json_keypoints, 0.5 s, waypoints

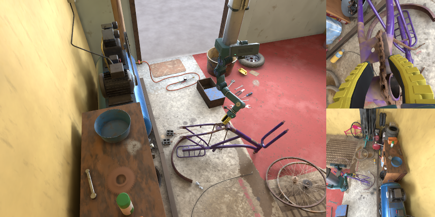R 357 -78 545, 17 -62 -76, -90 22 -38, 31. Base. Camera 1461 -891 2196, -65 13 -75, 22 97 -3
{"arm": {"points": [336.6, -3.0, 636.5, 379.3, -83.4, 554.4, 333.8, -72.1, 535.3]}, "base": [0.0, 0.0, 0.000]}

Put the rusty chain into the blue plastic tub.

{"arm": {"points": [342.3, -10.0, 624.6, 383.4, -90.6, 542.0, 338.7, -79.2, 523.6]}}
